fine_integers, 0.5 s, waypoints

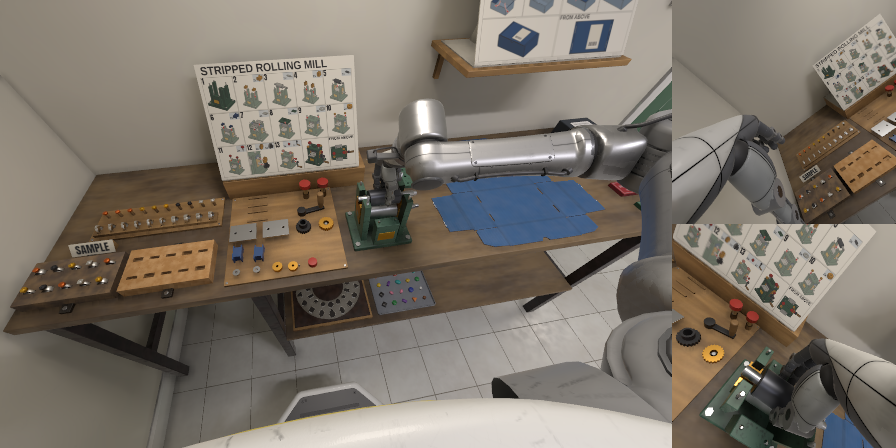R 572 -206 131, -21 -1 -98, 98 0 -21, 34, tips 14 25 134, 25 76 135, 7 76 135, -11 47 60. L 435 516 445, 0 0 -100, -100 0 0, 104, tips 9 10 133, 25 -112 135, 6 -113 135, -11 -113 131. Base. Head -9 51. Camera 130 -11 603, 61 -10 -78, -16 -99 0
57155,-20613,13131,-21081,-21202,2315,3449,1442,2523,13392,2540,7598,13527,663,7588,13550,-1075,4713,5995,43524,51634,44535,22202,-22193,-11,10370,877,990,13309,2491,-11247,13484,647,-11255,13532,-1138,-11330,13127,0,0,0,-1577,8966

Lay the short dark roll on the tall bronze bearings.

57159,-20654,12408,-21095,-21200,2309,1942,1442,6924,11491,2358,5280,12823,544,5220,12577,-1074,4720,5995,43487,51640,44541,22196,-22188,1,10370,877,990,13309,2491,-11247,13484,647,-11255,13531,-1140,-11330,13127,-16,-8,2,-1573,8964
